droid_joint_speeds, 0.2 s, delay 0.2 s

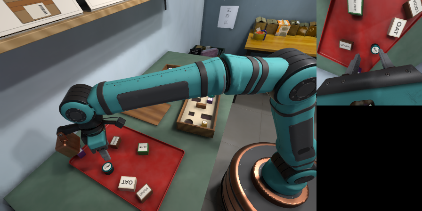R joints -16 23 73 0 83 -15, 858 226 104, 0 -1 -100, -52 86 -1, 54. Base. Camera 574 490 584, 20 -72 -66, -98 -20 -7

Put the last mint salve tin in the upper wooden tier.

[-0.02, 0.01, 0.03, 0.00, -0.04, 0.02, 0.51, 0.000, 0.000, 0.00]
